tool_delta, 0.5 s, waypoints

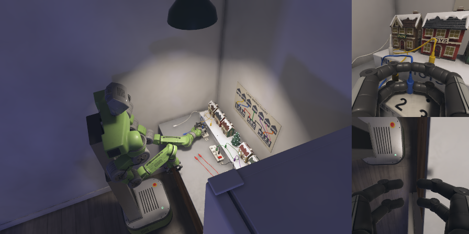R -114 1484 902, 0 100 0, 94 0 35, 20, tips 19 -18 131, 18 18 131, -18 19 131, -18 -19 131. L 146 1469 1332, 64 10 76, 77 0 -64, 0, tips 18 6 131, 18 -5 130, -18 -11 129, -18 11 129. Base. Camera 1532, -5 71 70, 100 7 0

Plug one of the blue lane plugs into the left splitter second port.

R500500500500500500500i500500500m500501500r500500500 L502501496499500500521t500513500i500486500m500492501r500509501 B500500500
